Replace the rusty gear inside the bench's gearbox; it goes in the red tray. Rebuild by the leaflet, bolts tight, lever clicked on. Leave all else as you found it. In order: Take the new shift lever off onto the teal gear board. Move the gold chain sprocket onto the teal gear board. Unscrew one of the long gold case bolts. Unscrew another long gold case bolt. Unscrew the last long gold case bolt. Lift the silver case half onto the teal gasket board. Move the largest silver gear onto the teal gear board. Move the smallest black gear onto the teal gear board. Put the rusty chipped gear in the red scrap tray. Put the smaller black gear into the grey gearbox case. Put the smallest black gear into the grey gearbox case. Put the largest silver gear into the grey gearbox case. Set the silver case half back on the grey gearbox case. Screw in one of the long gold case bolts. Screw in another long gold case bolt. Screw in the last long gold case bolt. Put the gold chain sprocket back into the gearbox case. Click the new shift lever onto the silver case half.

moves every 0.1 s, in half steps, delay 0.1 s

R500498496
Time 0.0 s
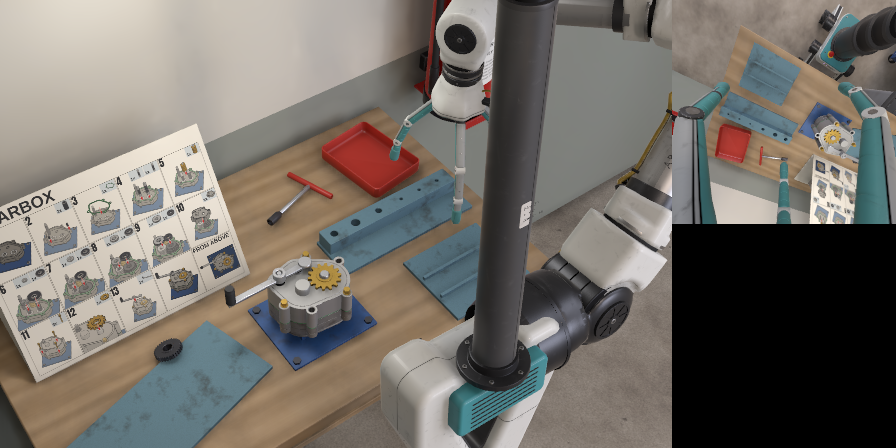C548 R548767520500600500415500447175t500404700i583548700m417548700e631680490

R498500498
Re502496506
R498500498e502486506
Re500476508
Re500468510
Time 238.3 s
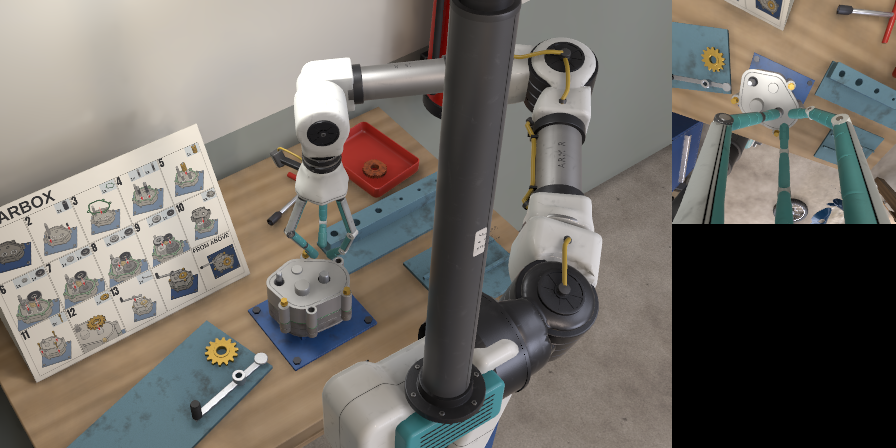C548 R496796504500600500583500556015t500486700i512507699m488507699e583717517

R482498516500342500500e490510504
R482498516500342500500
R482496516500344500500
R482498518500344500500
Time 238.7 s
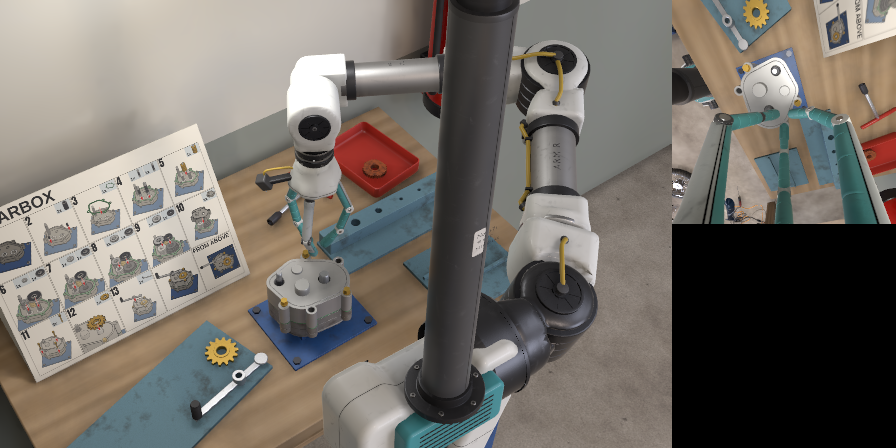C548 R493796507500600500513500599015t500486700i512507699m488507699e581719518

R482498516500342500500e490514504
R482504518500342500500e492516504
R482510516500348500500e490516504
R486524514500374500500e492522504
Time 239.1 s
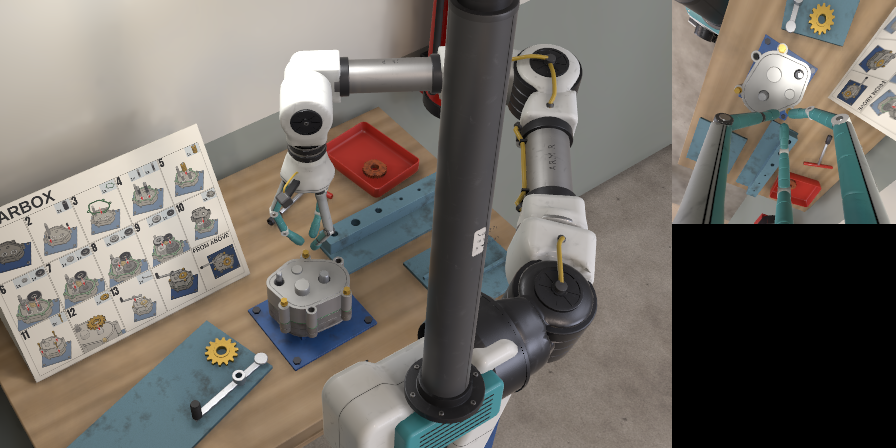C548 R491796510500600500434500576015t500486700i512507699m488507699e579721519

R490536508500404500500e496524504
R494538504500442500500e500518502
R496534500e502518502
R498522498
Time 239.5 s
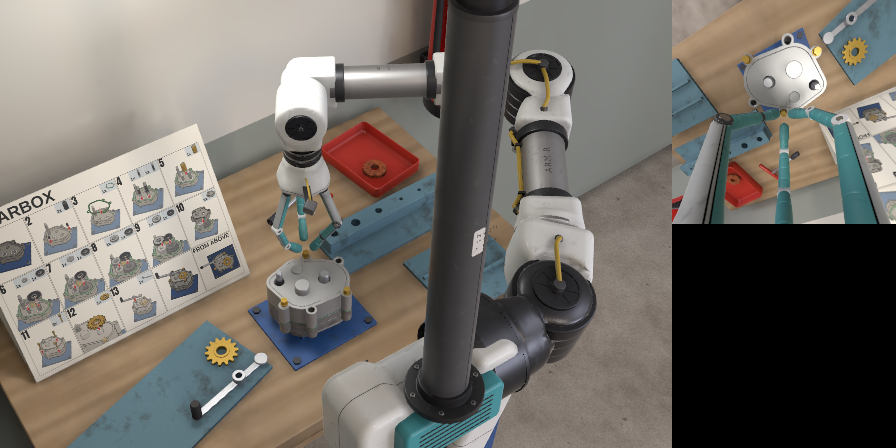C548 R489801512500600500406501534015t500486700i512507699m488507699e577724519

hold
hold
hold
hold
R500504498502490502500
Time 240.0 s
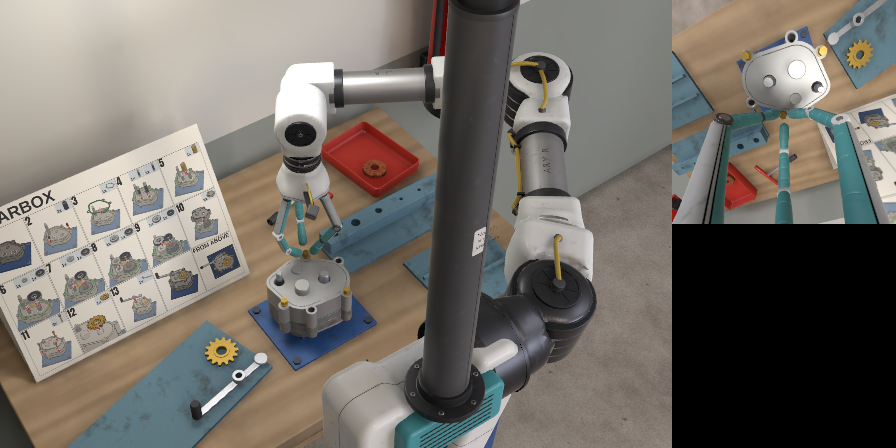C548 R489803512500600500405501532015t500486700i512507699m488507699e577725520

R502510498502482500500
R502518498500482500500
R500520498500488500500
R500516498
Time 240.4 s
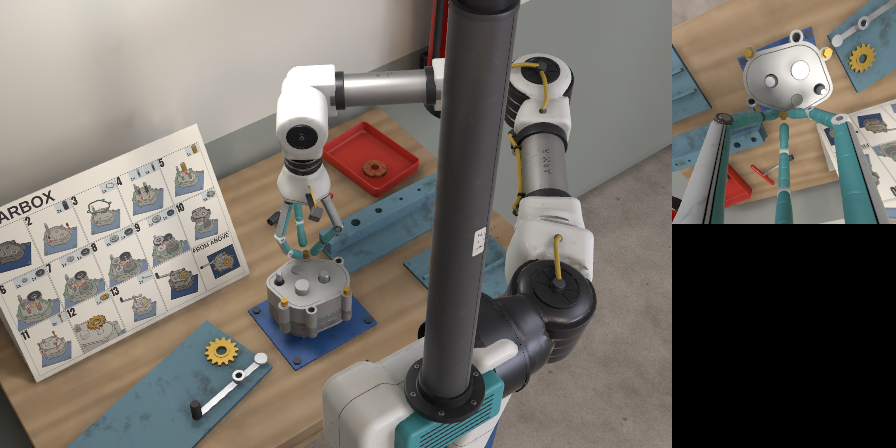C548 R489805512500600500403500525015t500486700i512507699m488507699e577726520

hold
hold
Rt500503500i498499500m501499500
Rt500505500i496498500m503498500
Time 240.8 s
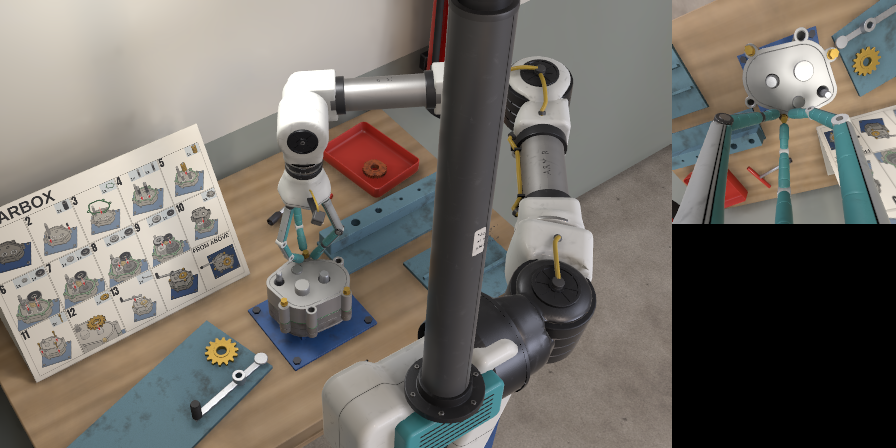C548 R489807512500600500403500523015t500486700i512507699m488507699e577727520

Rt500505500
Rt500505500i496498500m503498500
Rt500500499i496498500m503498500
Rt500503499i498499499m502499499
Rt500507497i493496497m507496497
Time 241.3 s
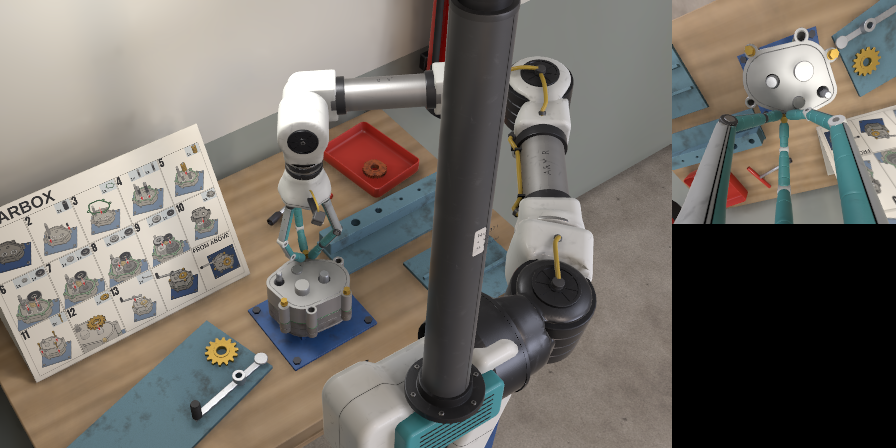C548 R489807512500600500403500523008t500490700i509505700m491506700e577727520

Rt500508497i492496496m508495496
hold
Rt500507498
hold
Ri492496497
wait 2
R498498496500550500500
R498498496500600500500
R498498498500640500500e502496500
